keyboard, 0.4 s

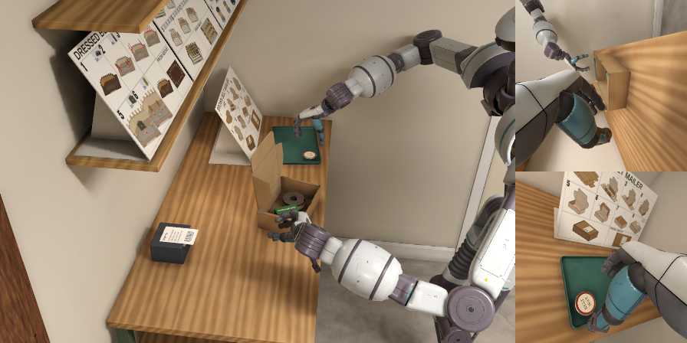R 208 1202 1986, 1 100 1, -77 0 64, 96, tips 17 -1 153, 29 115 155, 6 115 155. L 59 1182 1379, -73 51 47, -52 4 -85, 40, tips 22 -28 153, 29 -88 154, 6 -88 154. Base. Camera 2149, 0 57 82, 100 0 0

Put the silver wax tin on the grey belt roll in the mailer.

R> f14 x11 thumb 5 8 0 index 0 -4 0 middle 0 -5 0 L> x1
